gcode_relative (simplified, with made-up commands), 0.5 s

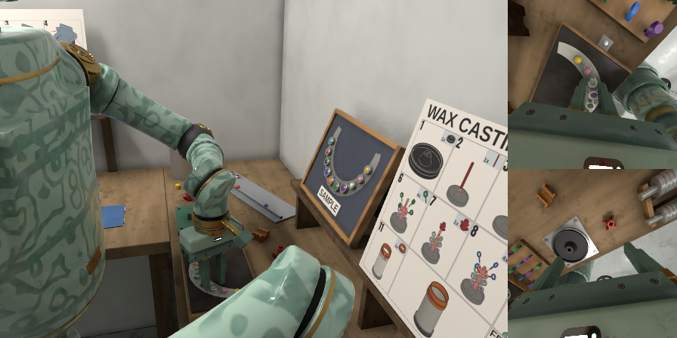R 456 -342 962, 0 0 -100, -8 -100 0, 110. L 350 59 878, 0 0 -100, -84 -55 1, 22. Base. Camera 417 -593 1394, 2 92 -39, 100 -1 1

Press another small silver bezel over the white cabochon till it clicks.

T2 G91 G1 X-0.2 Y-0.3 Z-7.4
